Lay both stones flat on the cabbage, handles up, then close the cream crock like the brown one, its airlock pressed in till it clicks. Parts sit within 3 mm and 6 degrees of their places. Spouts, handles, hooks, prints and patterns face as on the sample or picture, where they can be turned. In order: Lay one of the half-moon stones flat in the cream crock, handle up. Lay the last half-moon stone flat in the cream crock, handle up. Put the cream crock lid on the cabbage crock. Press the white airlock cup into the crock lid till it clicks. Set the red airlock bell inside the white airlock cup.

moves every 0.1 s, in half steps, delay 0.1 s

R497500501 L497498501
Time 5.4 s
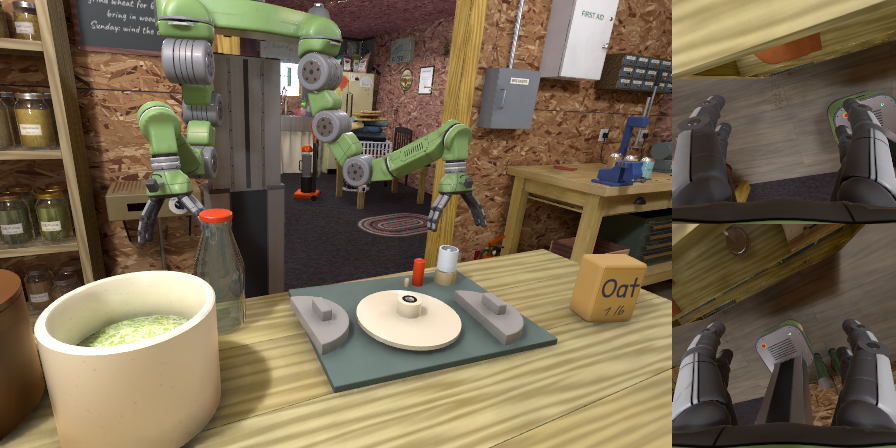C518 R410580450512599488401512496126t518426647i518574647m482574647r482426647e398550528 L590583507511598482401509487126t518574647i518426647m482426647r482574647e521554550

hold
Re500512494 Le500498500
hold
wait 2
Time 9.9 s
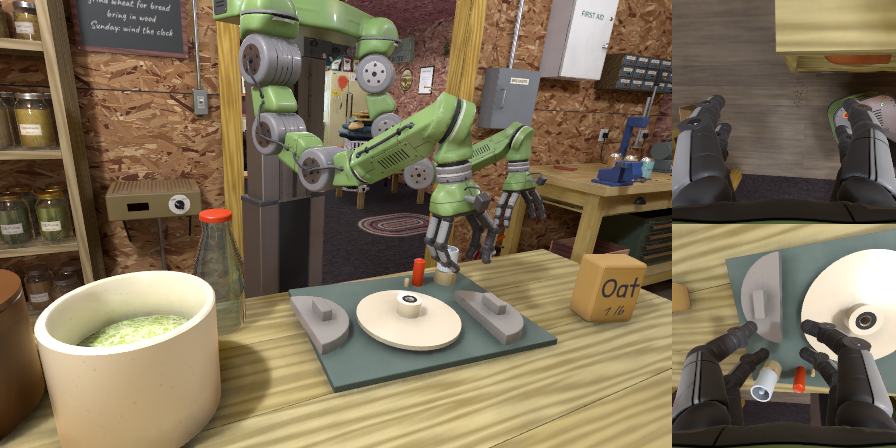C518 R563569406522598497406520473044t518465647i518525647m482525647r482475647e494538458 L646583527515598486408509461126t518574647i518426647m482426647r482574647e568554551

R567528482513498498500t500503500i500495499m500495499r500505499
R535532488t500511497i500481494m500481494r500519494
R510526495t500504500i500499500m500499500r500501500
R498516499t500508498i500493498m500493498r500507498
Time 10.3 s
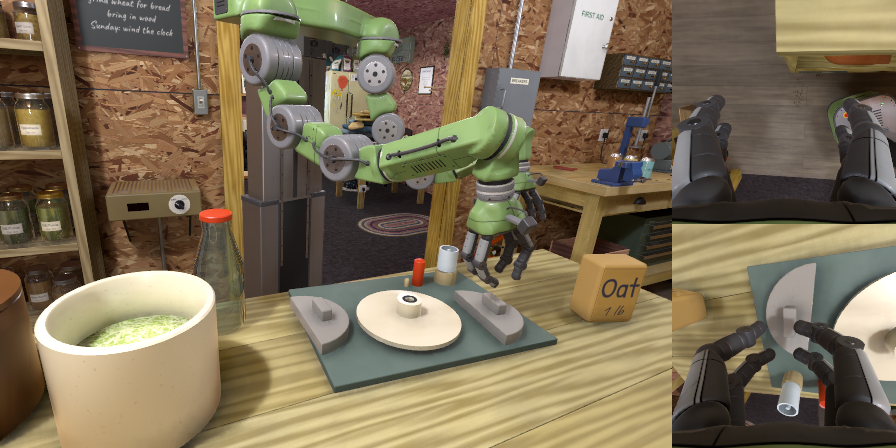C518 R576574403521598506406522474023t518476646i518515644m482515644r482485644e505530449 L646584527515598486408508461126t518574647i518426647m482426647r482574647e567554551

Rt500500502i500510503m500510503r500490503
Rt500499501
R496500499500500500500
hold
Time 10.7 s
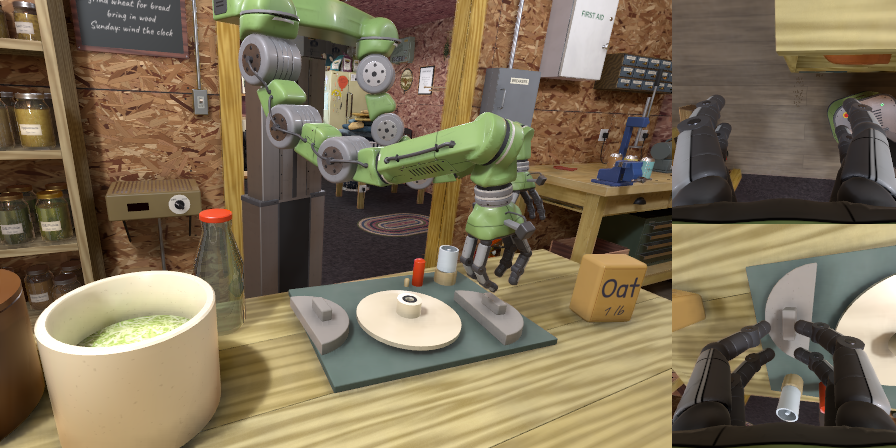C518 R576576403522597506406523474027t518478647i518521647m482521647r482479647e505531449 L646583528515598486408509461126t518574647i518426647m482426647r482574647e567554551

Ri500501500m500501500r500499500
R496502499
R498508499
R499522497
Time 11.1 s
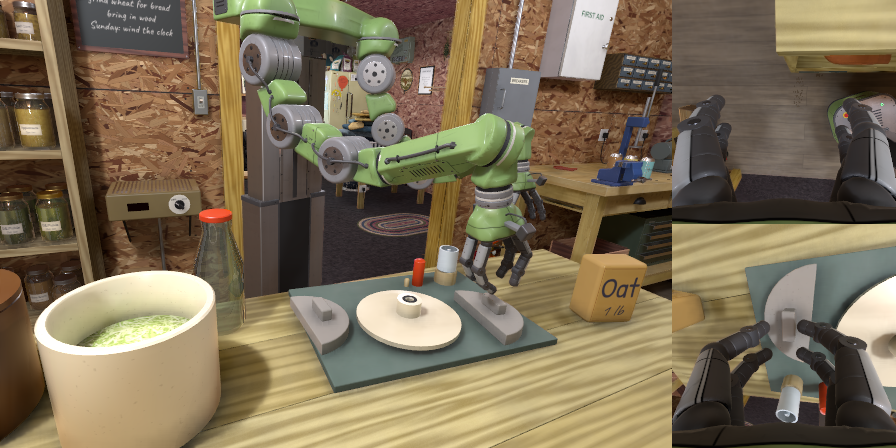C518 R576577403522597506406522474029t518477647i518523647m482523647r482477647e505531449 L646583527515598486408508461126t518574647i518426647m482426647r482574647e568554551

R499532497
R498540499
R498536499t500503500i500497500m500497500r500503500
R497526501t500506500i500495500m500495500r500505500
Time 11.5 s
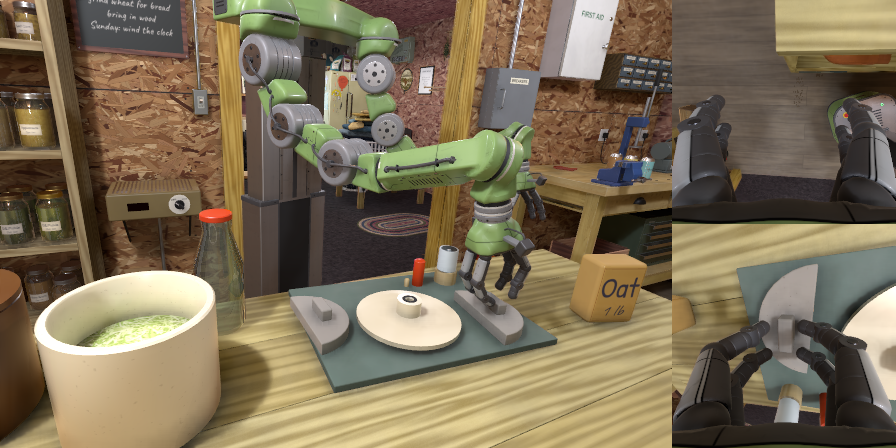C518 R576584402522597506406522474029t518477647i518523647m482523647r482477647e505532449 L646583527515598486408508461126t518574647i518426647m482426647r482574647e568554551

R496514501i500495500m500495500r500505500
R496506501t500506500i500495500m500495500r500505500
Rt500501500i500495500m500495500r500505500
Ri500495500m500495500r500501500
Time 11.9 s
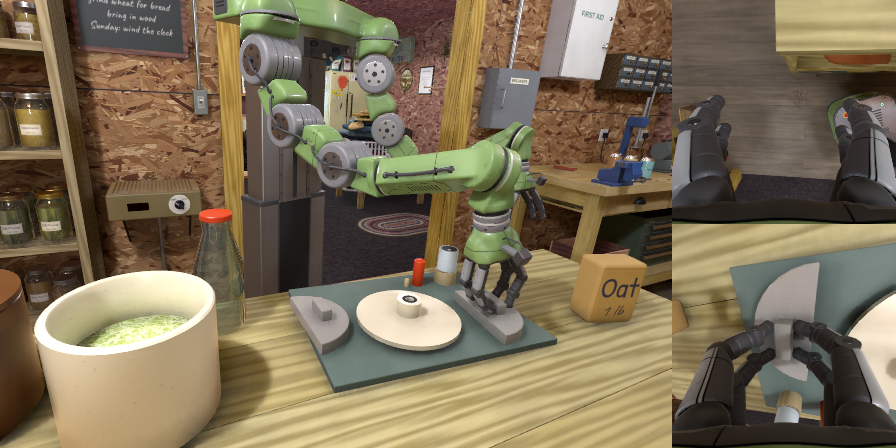C518 R576587402522597506406523474019t518483647i518517647m482517647r482482647e504534449 L646583527515598486408508461126t518574647i518426647m482426647r482574647e568554551

Rt500505498i500495498m500495498r500505498
Rt500513495i500486494m500486494r500516494
Rt500520492i500477489m500478489r500526488
Rt500521490i500475487m500475487r500528486
Rt500520491
R496496501i500475488r500526487
R493496502
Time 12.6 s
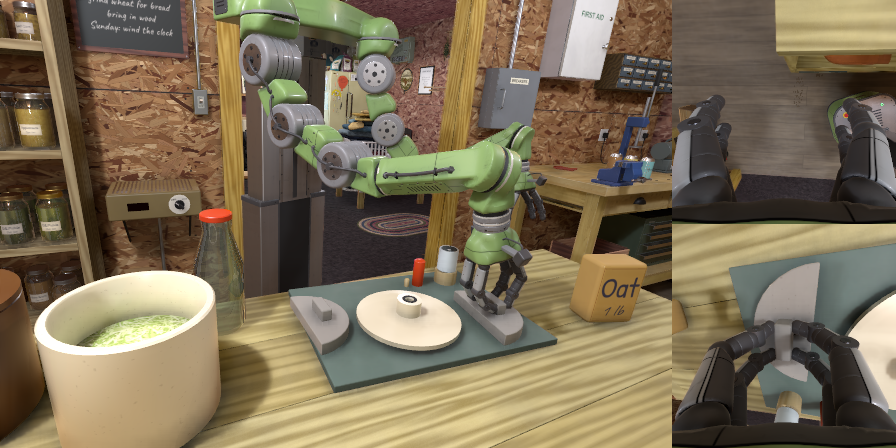C518 R576587402522597506406522474014t518485646i518515646m482515646r482484646e504534449 L646583527515598486408508461126t518574647i518426647m482426647r482574647e568554551

hold
R496496501
hold
hold
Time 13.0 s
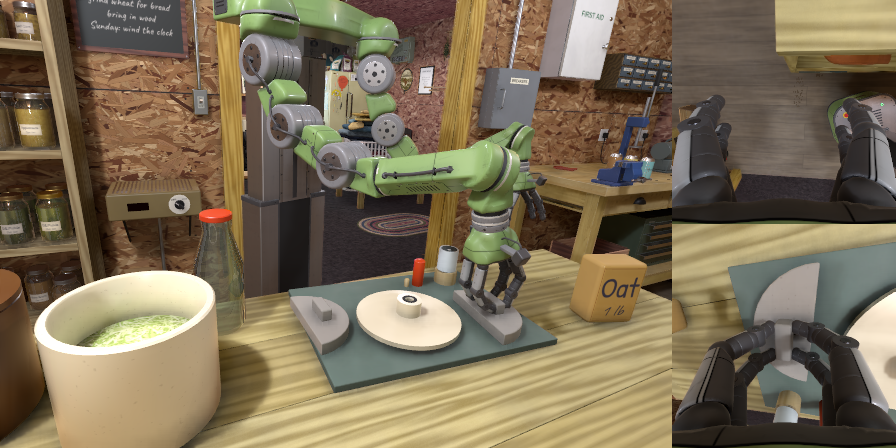C518 R576587402522597505406522474014t518485646i518515646m482515646r482484646e504534450 L646583527515598486408508461126t518574647i518426647m482426647r482574647e568554551

R496480501
R490462497502502501500
R469442486500506500500
R441430475498510499500
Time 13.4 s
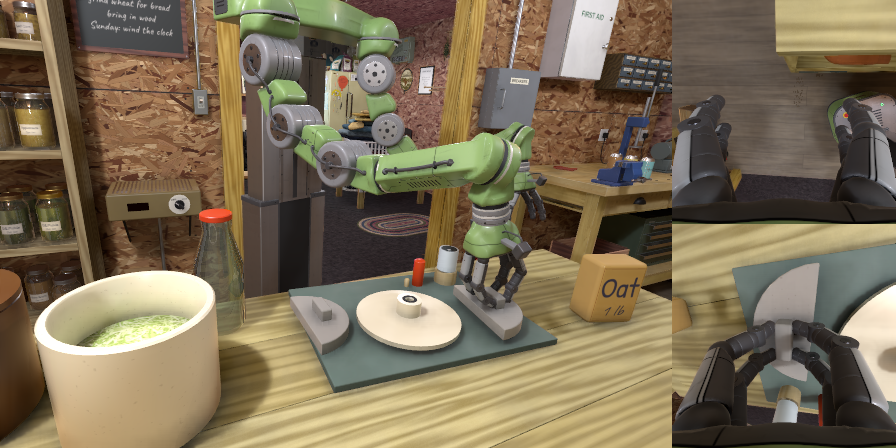C518 R575582402521598506406522475014t518485646i518515646m482515646r482484646e504533449 L646584527515598486408508461126t518574647i518426647m482426647r482574647e568554551

R417432465498516499500
R406442459498524499500
R402452458496532499500
R408458460496538501500i500474487m500475488
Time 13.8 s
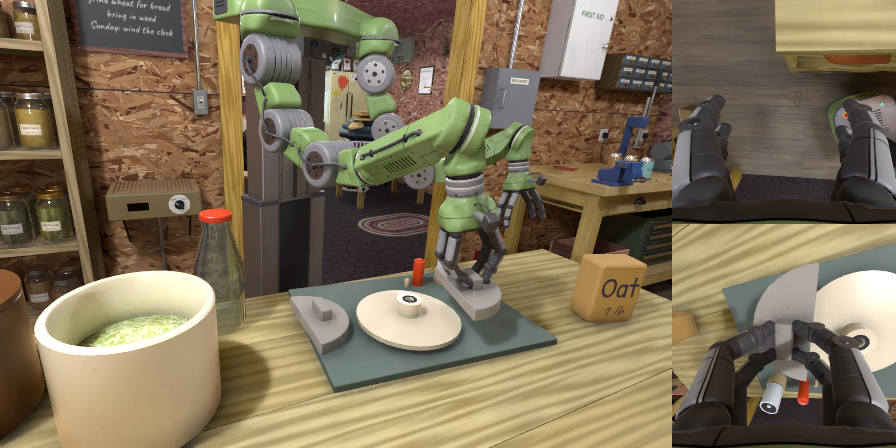C518 R559570394523597501403523488014t518485646i518515646m482515646r482485646e496534448 L646583527515598486408508461126t518574647i518426647m482426647r482574647e567554551

R412464461497540501500
R412464461497540501500
R412466461497540501500
R410466460496540501500
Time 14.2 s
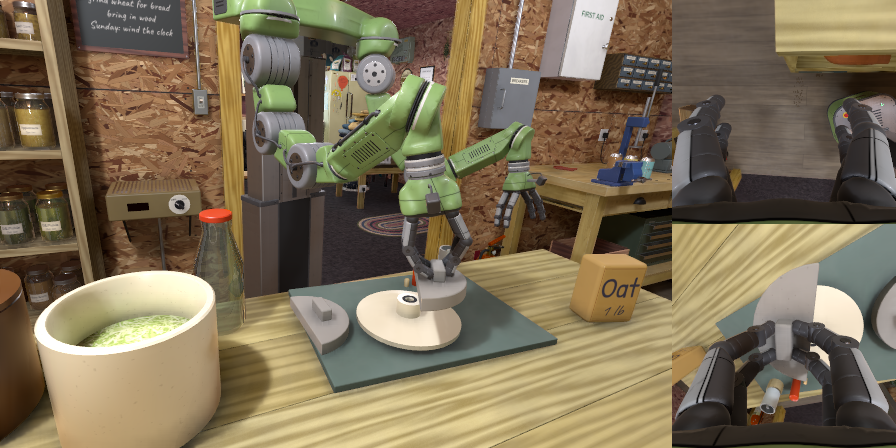C518 R541563385522597492404523515014t518485646i518515646m482515646r482485646e488535448 L646583527515598486408508461126t518574647i518426647m482426647r482574647e568554551

R409468462497540501500
R409466462498540499500
R410468460498540499500
R412468461500540500500
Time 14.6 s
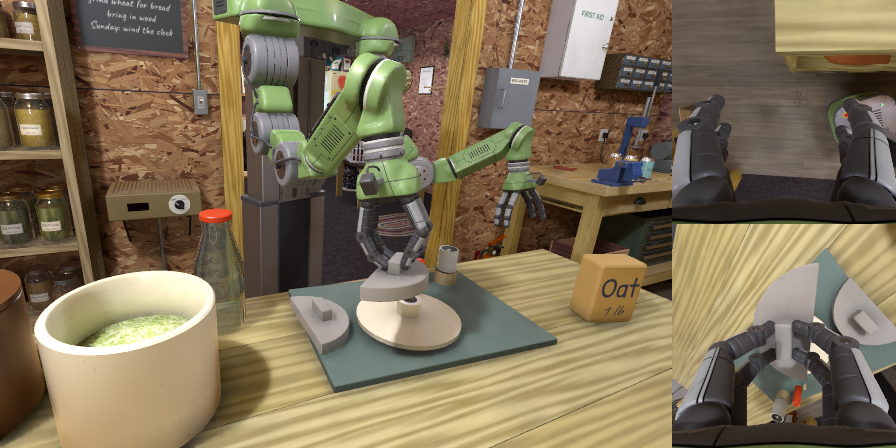C518 R523557376519597484412524541014t518485646i518515646m482515646r482485646e481534446 L646583527515598486408508461126t518574647i518426647m482426647r482574647e568554551

R412468461500540500500
R412468461500538500500e472474483 Le503500499
R412470461501538498500e471472480
R409470462503540499500e471466480 Le501500498
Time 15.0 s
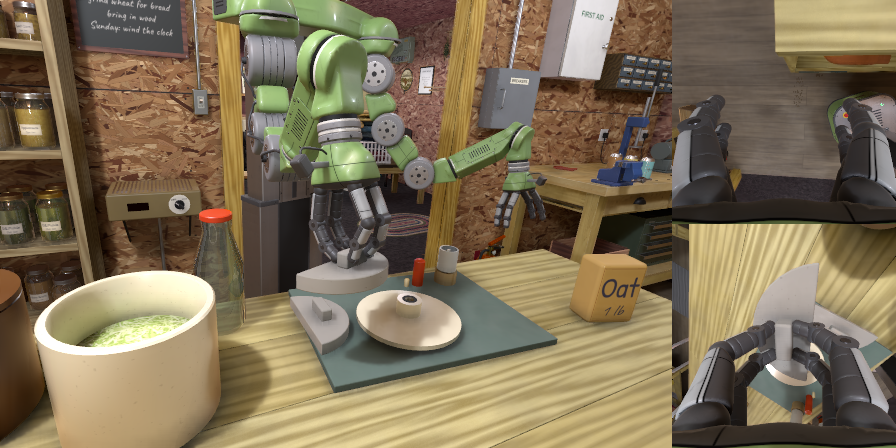C518 R505551367515597480427525564014t518485646i518515646m482515646r482485646e474531443 L646583527515598486408508461126t518574647i518426647m482426647r482574647e568554551

R407472462503540499500e473470474
R410472460503540499500e472474470
R410472458503540499500e473474466
R412474461503538499500e471464472 Le501500498
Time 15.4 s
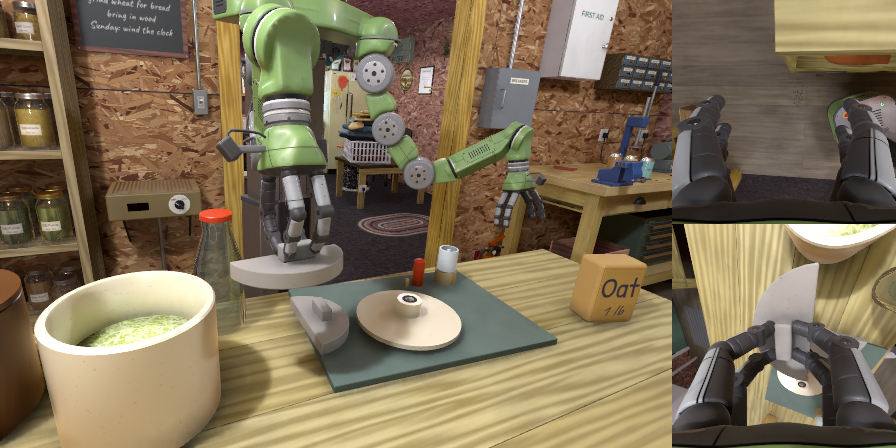C518 R486546358510597478449524583014t518485646i518515646m482515646r482485646e468525438 L646583527515598486408509461126t518574647i518426647m482426647r482574647e568554551

R412476461502538501500e470466469
R409476462502540501500e469470465
R408478460503540499500e468470462
R406480459503538499500
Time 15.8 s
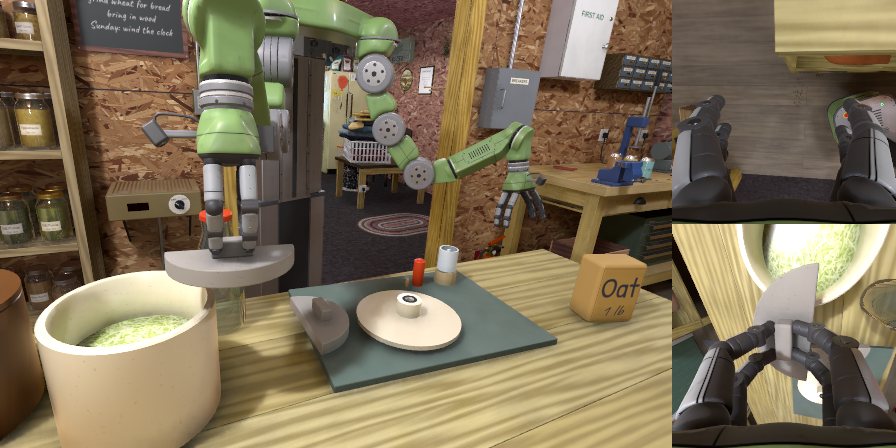C518 R467542349505598479474521594014t518485646i518515646m482515646r482485646e461519431 L646583527515598486408509461126t518574647i518426647m482426647r482574647e568555551

R402488458502532501500
R400496457500528500500
R414512462500520500500
R431526471499512502500
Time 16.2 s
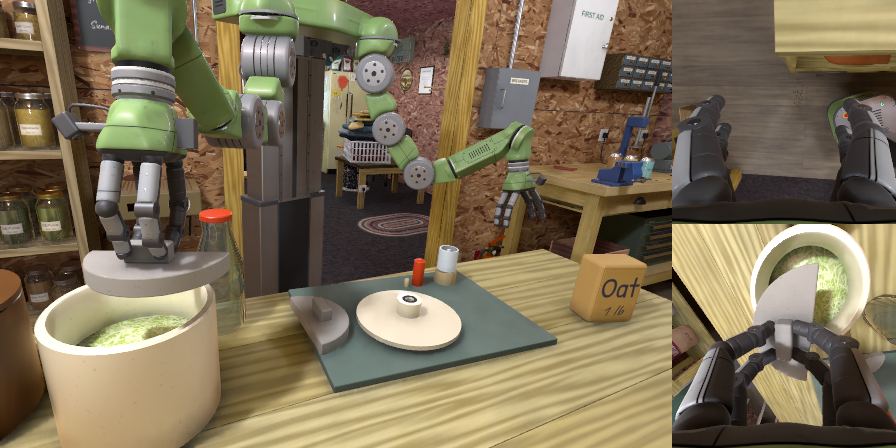C518 R447541339501598481496519598014t518485646i518515646m482515646r482485646e453512423 L646583527515598486408509461126t518574647i518426647m482426647r482574647e568554551

R461532485
R486526498
R499512504
R503502505
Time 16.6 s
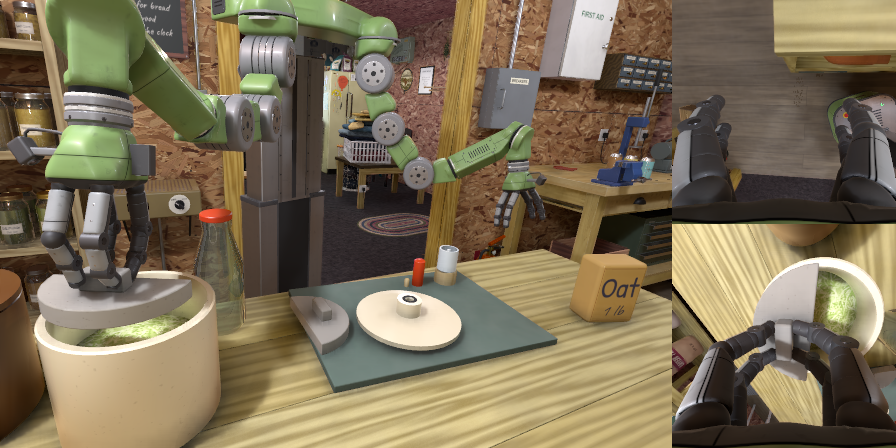C518 R439548336499598481500519598014t518485646i518515646m482515646r482485646e449513420 L645583527515598486408509461126t518574647i518426647m482426647r482574647e568554551

hold
hold
Rt500518492i500473486m500474487r500525489
hold
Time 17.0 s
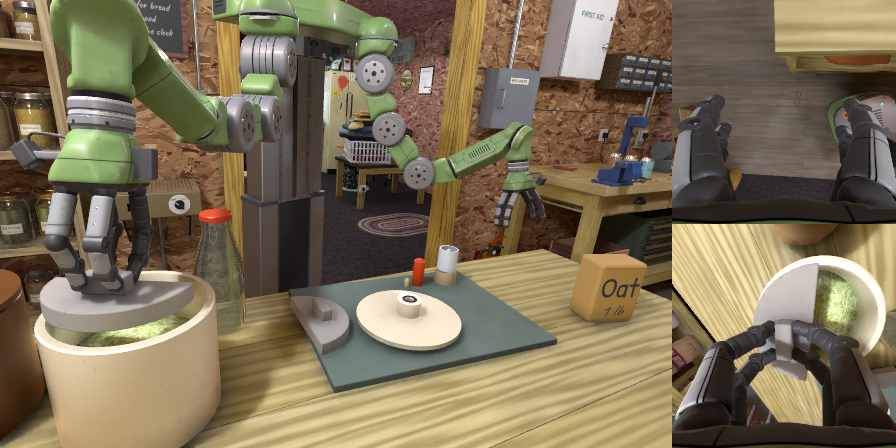C518 R440548336499598480499520598014t518485646i518515646m482515646r482485646e449514420 L646583527515598486408509461126t518574647i518426647m482426647r482574647e568554551

R503494505
R504494508
hold
hold
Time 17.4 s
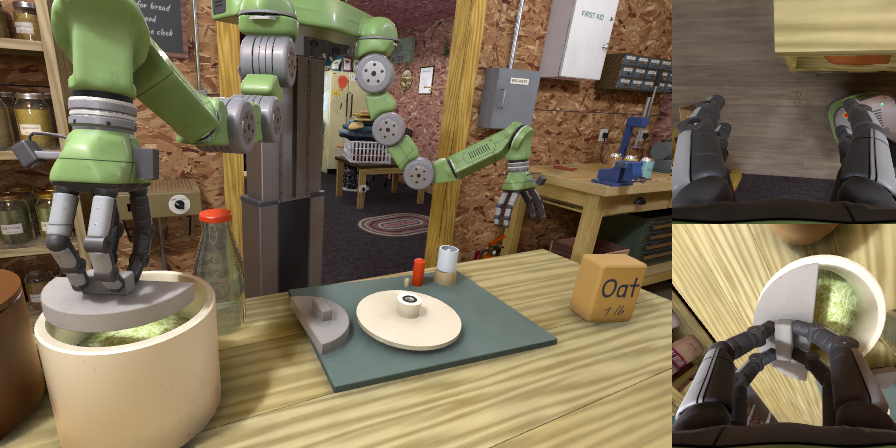C518 R440548336499598480499520598014t518485646i518515646m482515646r482485646e449514420 L645583527515598486408509461126t518574647i518426647m482426647r482574647e568554551

hold
R503502505503500499500
R503512505504500499500
R503528505
R501540504502500501500
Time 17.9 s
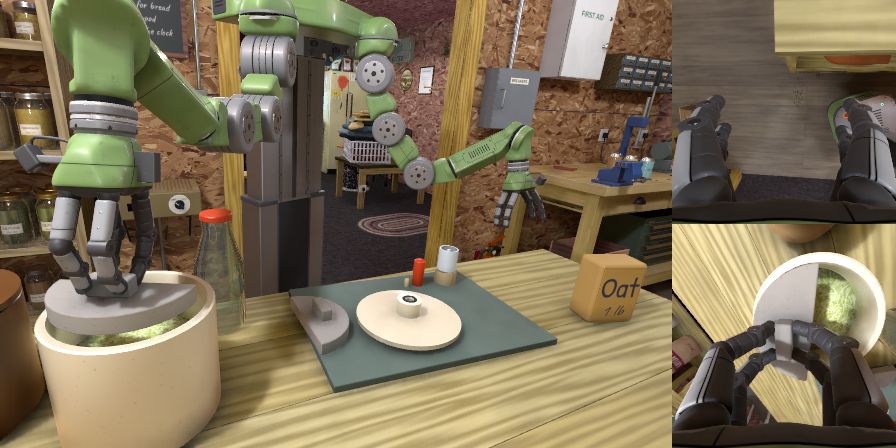C518 R440550336500598482499518598014t518485646i518515646m482515646r482485646e449514420 L645583527515598486408509461126t518574647i518426647m482426647r482574647e568554551

R503548505
R501546504
R501546504
R499542504
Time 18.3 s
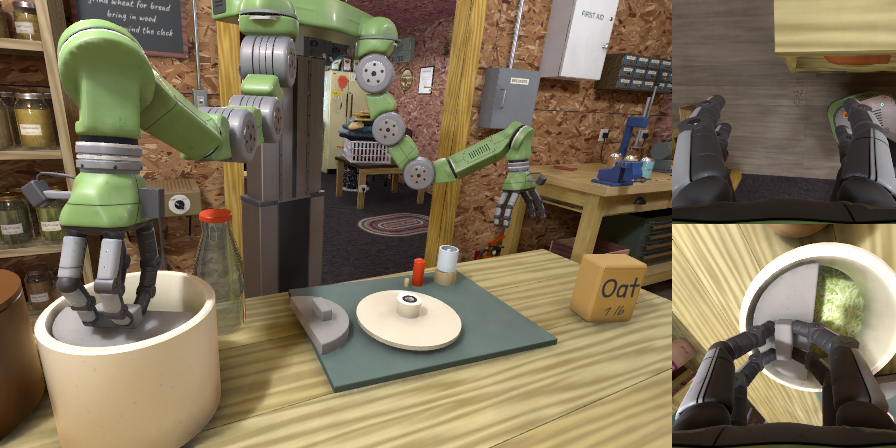C518 R441560336499599483499517599014t518485646i518515646m482515646r482485646e449519421 L646583527515598486408509461126t518574647i518426647m482426647r482574647e568554551

R501528504
R499514502
hold
hold
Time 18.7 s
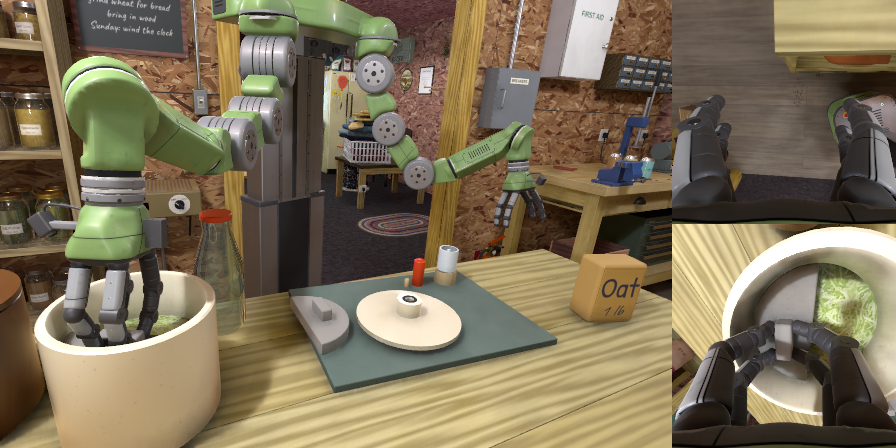C518 R440567336499599483499517599014t518485646i518515646m482515646r482485646e449522422 L645583527515598486408509461126t518574647i518426647m482426647r482574647e568554551

hold
hold
R503494505
R503496505t500514494i500479490m500480491r500519492
Rt500505499i500493498m500493498r500507498
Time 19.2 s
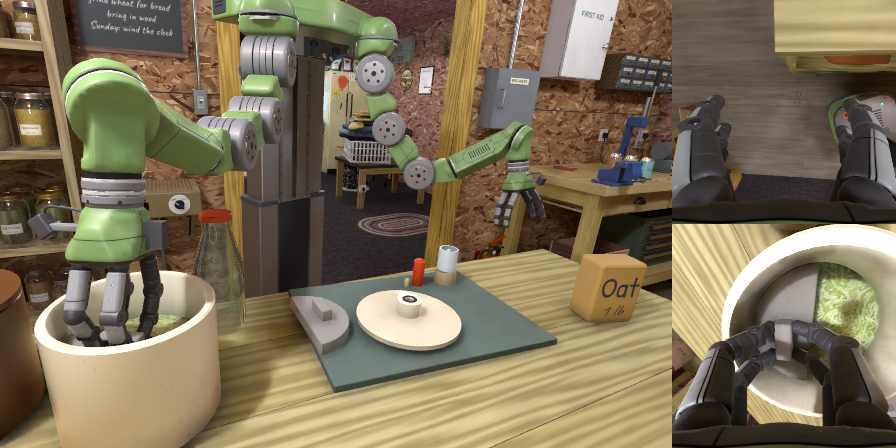C518 R441568336499599483499517599014t518485646i518515646m482515646r482485646e449522422 L645583527515598486408509461126t518574647i518426647m482426647r482574647e568554551

R501496504t500499500i500501500m500501500r500499500
Rt500499500i500501500m500501500r500499500
Rt500498499i500501499m500501499r500498499
Rt500498499i500502499m500502499r500498499
Rt500497500i500503500m500503500r500497500
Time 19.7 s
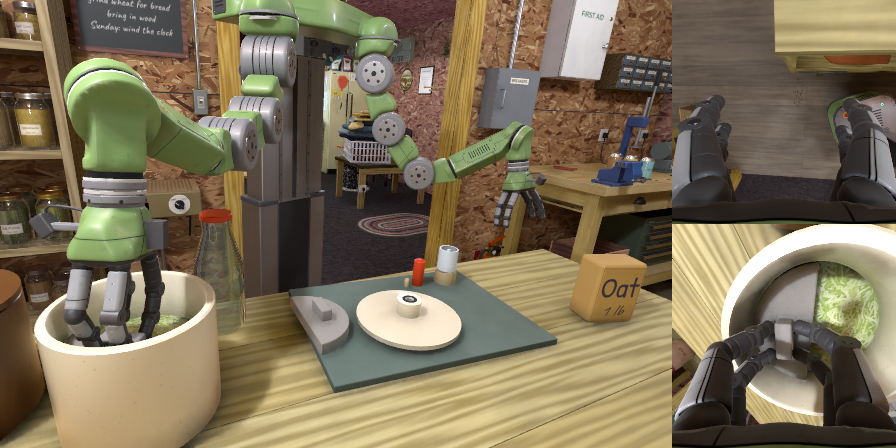C518 R441567336499599483499517599020t518482646i518518646m482518646r482482646e450523422 L646583527515598486408509461126t518574647i518426647m482426647r482574647e568554551

Rt500498500i500502500m500502500r500498500
R501496503
R501484503t500499500i500501500m500501500
R501468504t500497500i500503500m500503500r500497500
R502440507498502499500
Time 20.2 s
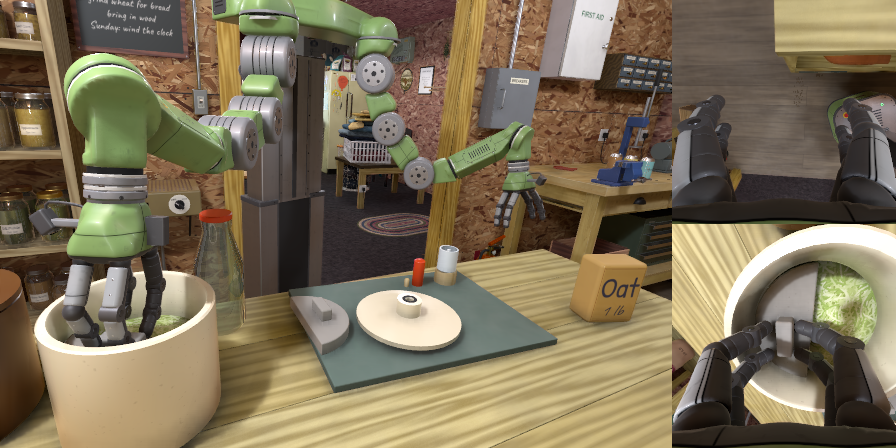C518 R441565336499599483499517599024t518480646i518520646m482520646r482480646e450522422 L646583527515598486408509461126t518574647i518426647m482426647r482574647e568554551

R508418513499508497500
R527414532496518494500
R548428551494528492500
R566456570491536489500
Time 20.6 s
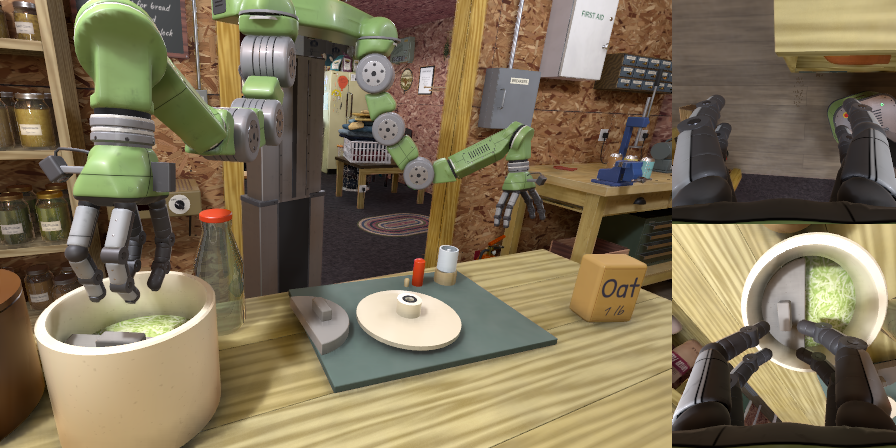C518 R445550340500598480509520598029t518477646i518523646m482522646r482477646e450518423 L645583527515598486408509461126t518574647i518426647m482426647r482574647e568554551

R574482577487542487500
R579506580488544486500
R577518580490544484500
R575530579497544482500e530552571
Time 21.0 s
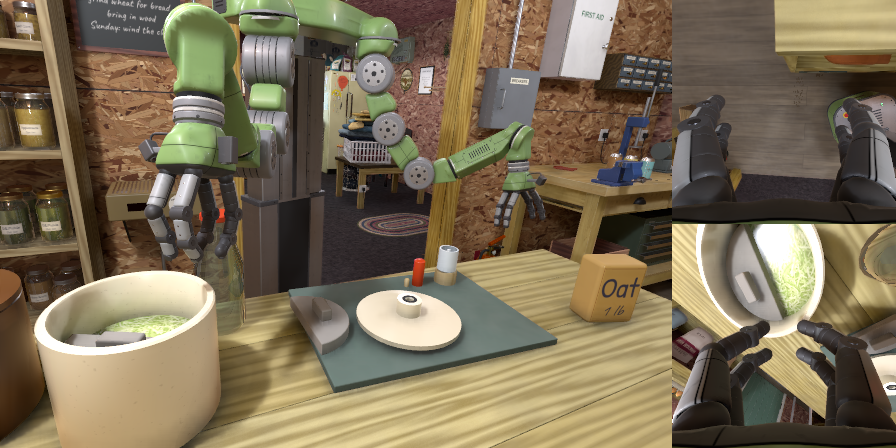C518 R460547355502596471538526589029t518477646i518523646m482522646r482477646e457529436 L646583527515598486408509461126t518574647i518426647m482426647r482574647e568554551

R572538576504544480500e526532569 Le500500500
R571542572513542479500e520510561 Le503502499
R570544569524542478500e516494547 Le503504499
R570546569535542476500
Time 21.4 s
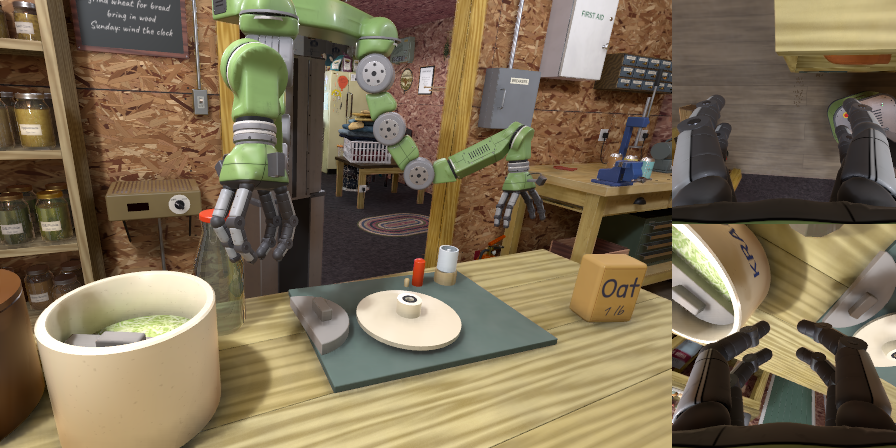C518 R475555371506596473566516573029t518477646i518523646m482522646r482477646e462536450 L646583527515598486408509461126t518574647i518426647m482426647r482574647e568555551

R567550566541542478500
R564556563542538480500
R561560560542534482500
R549562550533526488500
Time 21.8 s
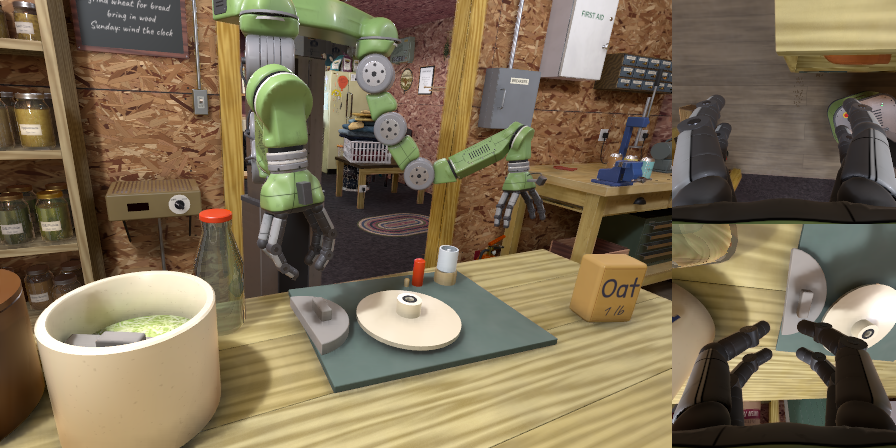C518 R489566385516599498585488551030t518477646i518523646m482522646r482477646e465535455 L646583527515598486408509461126t518574647i518426647m482426647r482574647e568555551

R534558536521514492500
R518546523510506495500
R505530510
R499514502
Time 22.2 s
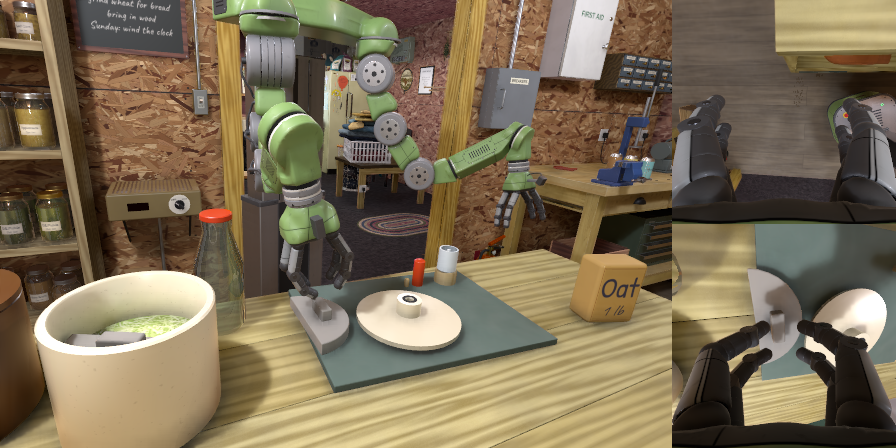C518 R496577392521597509589477540030t518477646i518523646m482522646r482477646e465541456 L646583527515598486408509461126t518574647i518426647m482426647r482574647e568555551

R499504502500500500500
R497500501
R497500501
R497502501
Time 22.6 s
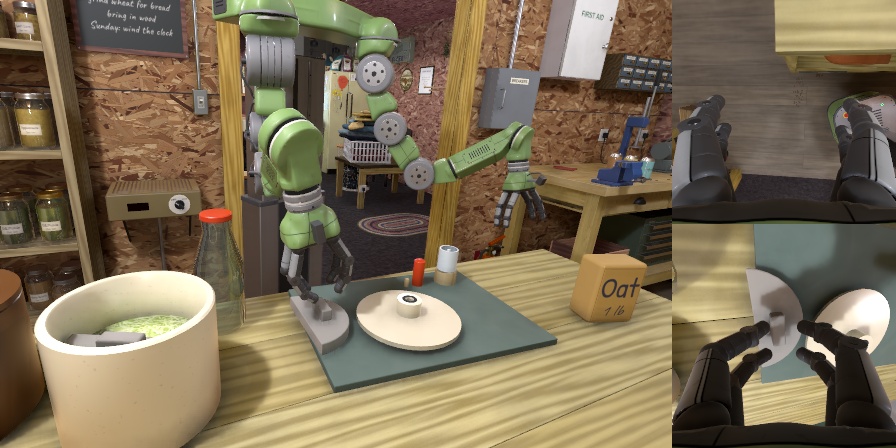C518 R496578392521597509589477540030t518477646i518523646m482522646r482477646e466542457 L646583527515598486408509461126t518574647i518426647m482426647r482574647e568555551

R497510501
R498522499e501508503
R498532499e501510504
R499536502t500502500i500498500m500498500r500502500e500510506
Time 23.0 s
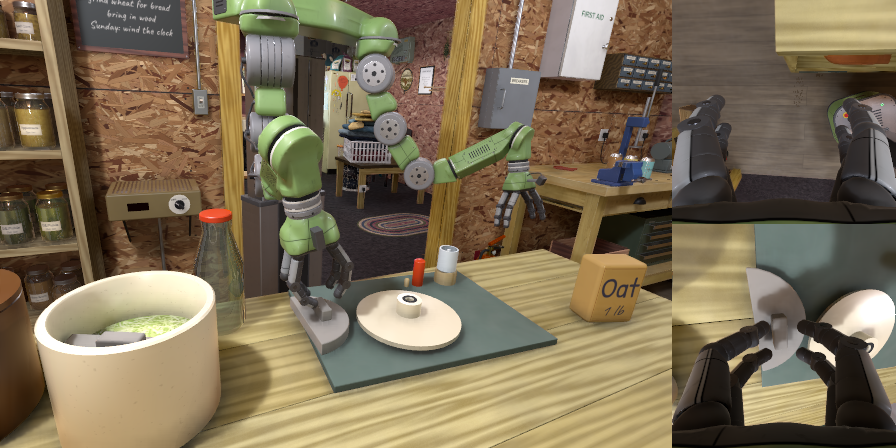C518 R496581391521597510589477540030t518477646i518523646m482522646r482477646e465543457 L646583527515598486408509461126t518574647i518426647m482426647r482574647e568555551

R499528502t500504500i500495500m500496500r500504500
R499516502t500504500m500496500
R497506501t500504500i500495500m500496500r500504500
Rt500504500i500495500m500496500r500504500
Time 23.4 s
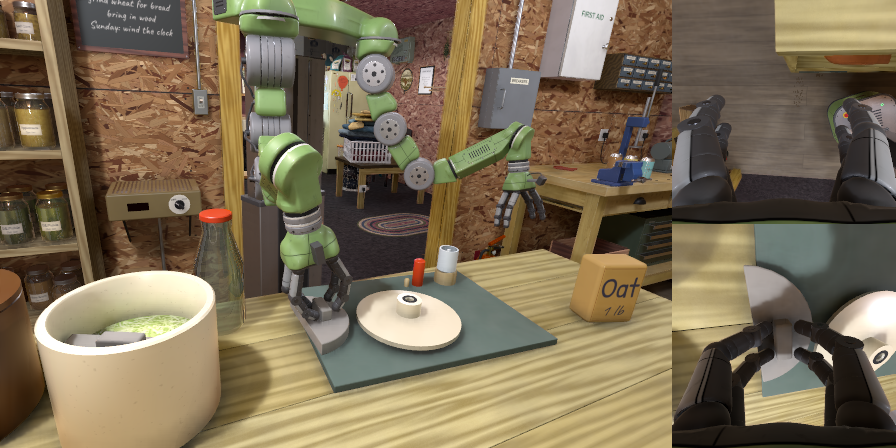C518 R496586391521597510589477540022t518481646i518519646m482519646r482480646e465545458 L646583527515598486408509461126t518574647i518426647m482426647r482574647e568555551

Rt500504500i500495500m500496500r500504500
Rt500499500i500499500m500495500r500504500
Rt500503499i500495498m500496499r500504499
Rt500510496i500485494m500486494r500514495
Rt500518493i500476489m500477489r500523489
Rt500519491i500474487m500475487r500525487
R498500499t500518492r500524488
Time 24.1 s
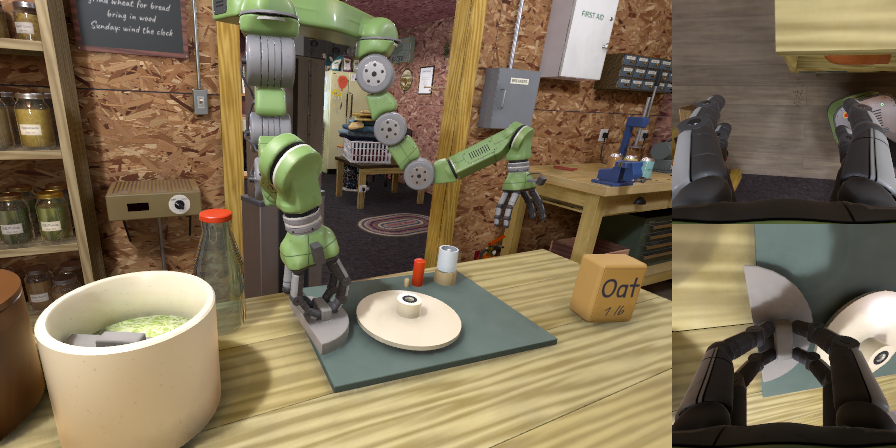C518 R496587391521597509589477540015t518484646i518516646m482516646r482484646e465545458 L646583527515598486408509461126t518574647i518426647m482426647r482574647e568555551

R496500499t500517492i500474487m500475488
hold
hold
hold
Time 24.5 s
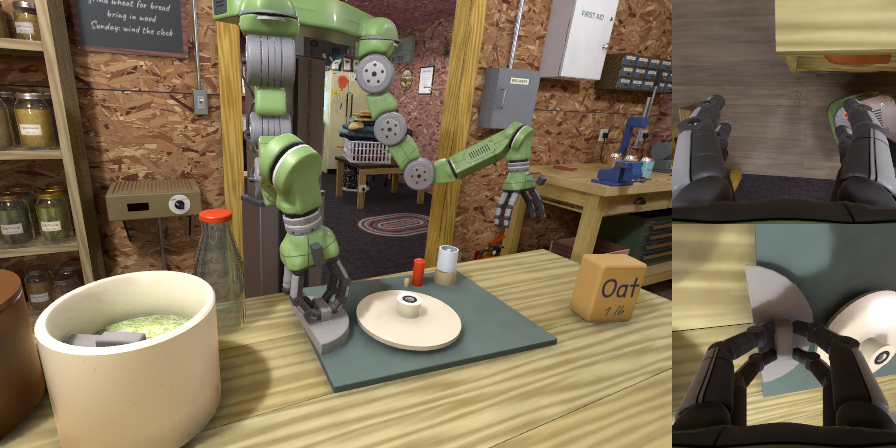C518 R496587391521597509589477540014t518485646i518515646m482515646r482485645e465545458 L646583527515598486408508461126t518574647i518426647m482426647r482574647e568555551

R497484501
R499464497500498500500
R501436484498494499500e505450478 Le502500501
R500412466496488501500e507420465 Le504500499
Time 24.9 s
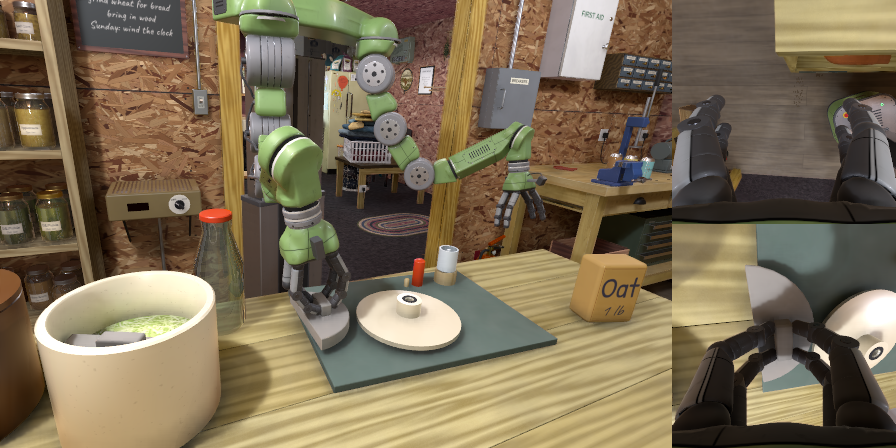C518 R496583390520597510589478541014t518485646i518515646m482515646r482485646e465544457 L646583527515598486408509461126t518574647i518426647m482426647r482574647e568555551

R498404449493478502500e510404451 Le504500499
R495412437491470503500e511414440
R489420431489466503500e509424440 Le500498500
R481428429486464504500e506434441
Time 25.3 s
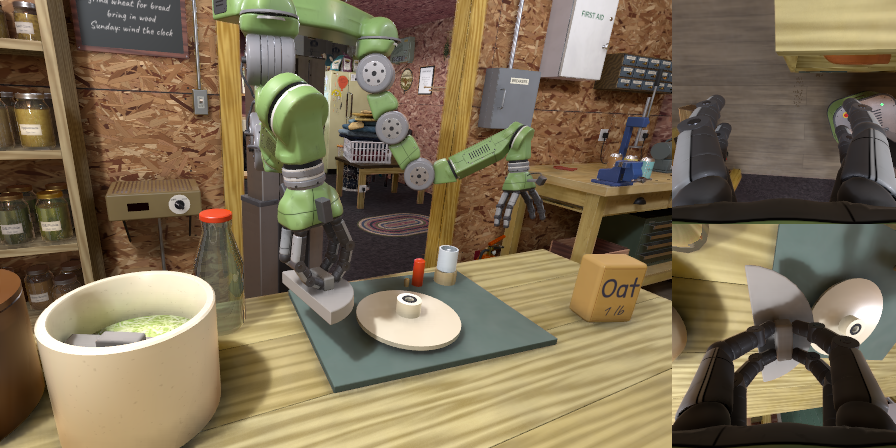C518 R496565379517598508580481556014t518485646i518515646m482515646r482485646e467527448 L646583527515598486408509461126t518574647i518426647m482426647r482574647e568555551

R472434430486464504500e503436446 Le501500498
R464434429486464504500
R454440435490464505500
R445444436492462506500
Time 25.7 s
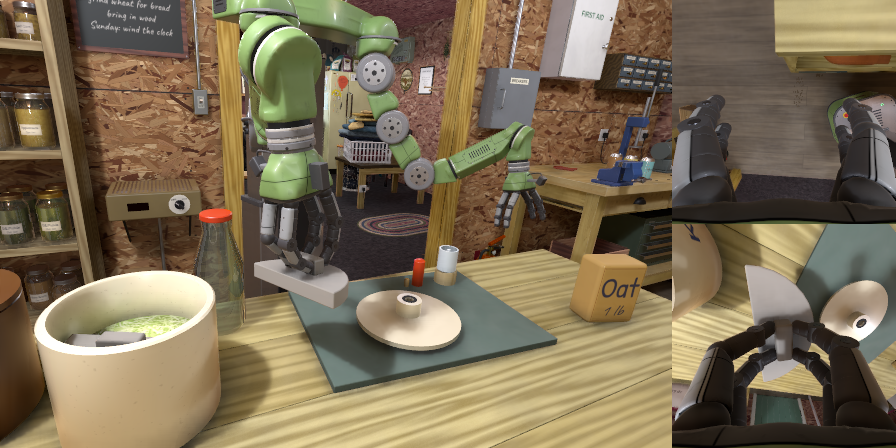C518 R490552364513599504563489577014t518485646i518515646m482515646r482485646e468513436 L646583527515598486408509461126t518574647i518426647m482426647r482574647e568555551

R437448442496462505500
R426454449501462504500e479442443
R417460458504462506500e472450443
R413466470507464504500e469456448
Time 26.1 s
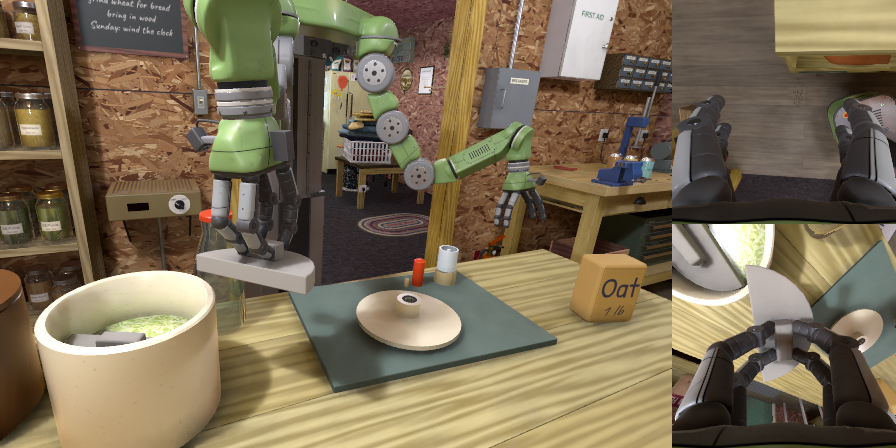C518 R476543351509599506540491591014t518485646i518515646m482515646r482485646e464499424 L646583527515598486408509461126t518574647i518426647m482426647r482574647e568555551

R409474483510464503500e465460457
R407484495512464502500e463464465
R403494507512464502500e461472477 Le501500498
R404504517510468501500e460490487
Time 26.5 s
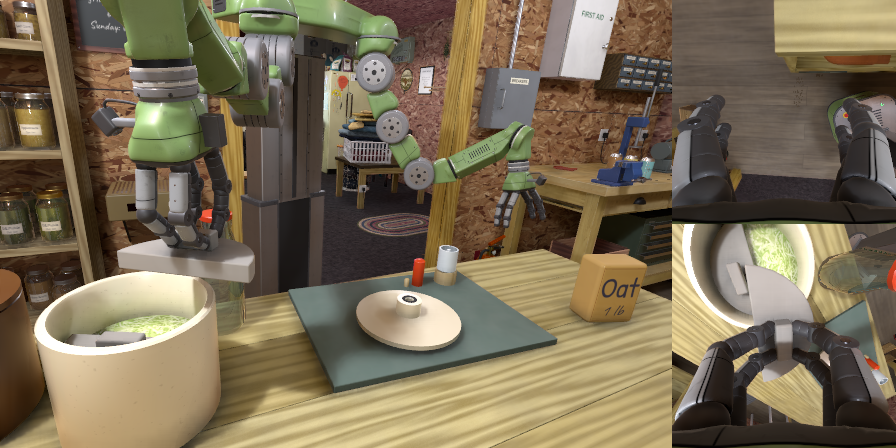C518 R457539348504599516516483597014t518485646i518515646m482515646r482485646e457490415 L646583527515598486408509461126t518574647i518426647m482426647r482574647e568555551

R418522526508476501500e466516500
R436534528504484499500e474530508
R463536522502492501500e487530508
R488526511e497522503
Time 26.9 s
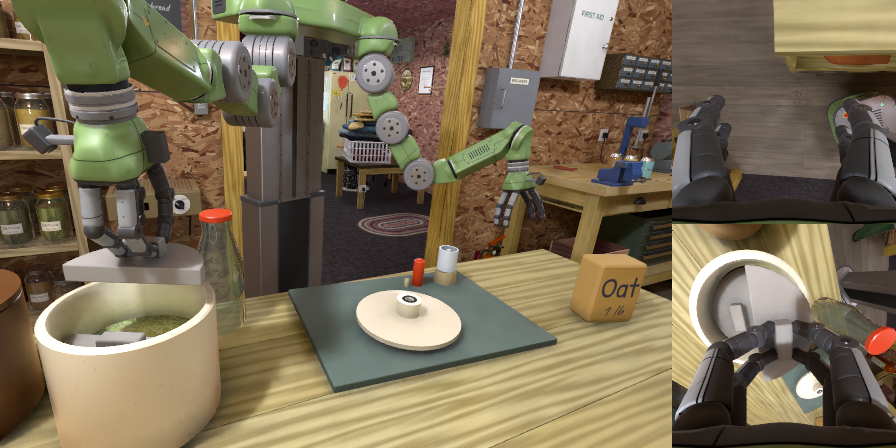C518 R441545352501598522500478598014t518485646i518515646m482515646r482485646e449492414 L645583527515598486408509461126t518574647i518426647m482426647r482574647e568555551

R500512506
hold
R501494504
hold
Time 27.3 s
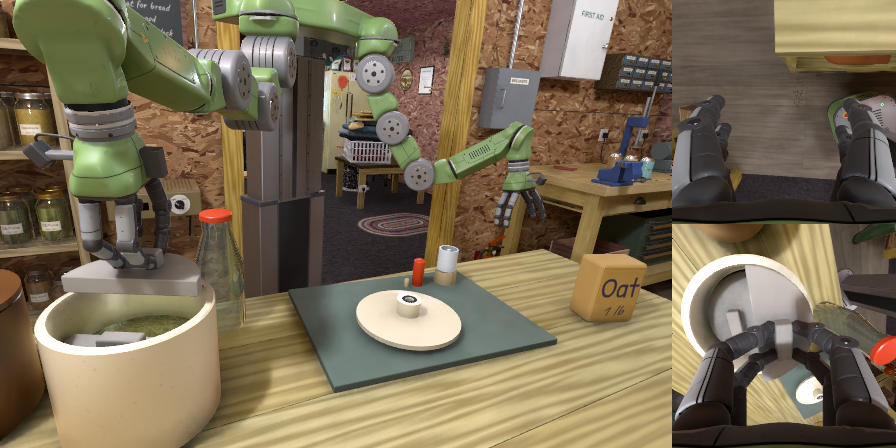C518 R440548352500598522500478598014t518485646i518515646m482515646r482485646e449495415 L646583527515598486408509461126t518574647i518426647m482426647r482574647e568555551

hold
hold
hold
R502494507
hold
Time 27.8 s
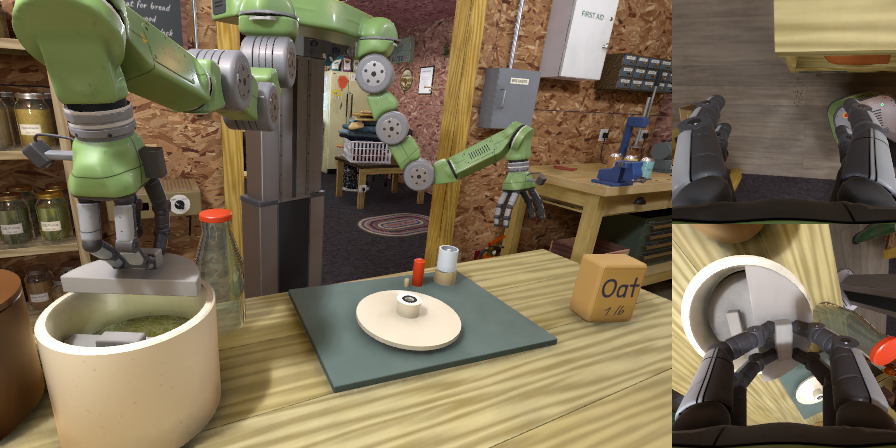C518 R440548352500598522500478598014t518485646i518515646m482515646r482485646e449495415 L645583527515598486408509461126t518574647i518426647m482426647r482574647e568555551

hold
R501494504
hold
R501498504
R502508507497500501500
R502520507496500501500
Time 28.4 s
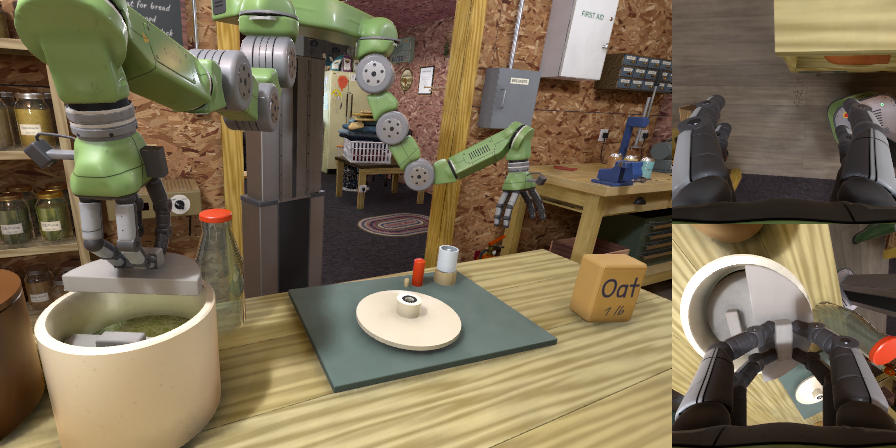C518 R440548352500598522500478598014t518485646i518515646m482515646r482485646e449496416 L645583527515598486408509461126t518574647i518426647m482426647r482574647e568555551

R502534507496500501500
R501542504
R501546504
R499546504
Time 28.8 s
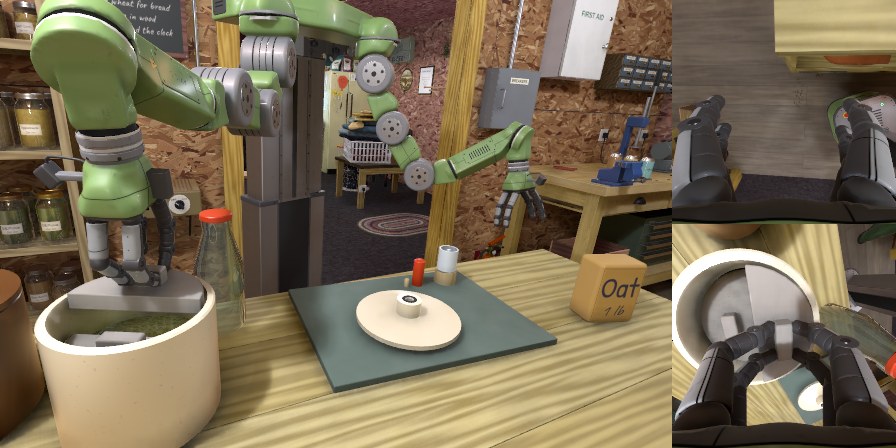C518 R441556353500598520500480598014t518485646i518515646m482515646r482485646e449503417 L646583527515598486408509461126t518574647i518426647m482426647r482574647e568555551

R501546504
R501540504
R501522504
R499508504
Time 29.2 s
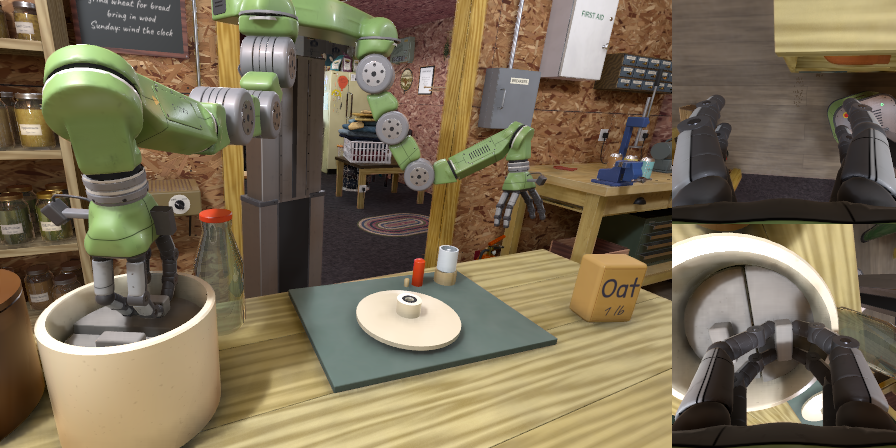C518 R441566353500598520500480598014t518485646i518515646m482515646r482485646e449511417 L645583527515598486408509461126t518574647i518426647m482426647r482574647e568555551

hold
hold
hold
hold
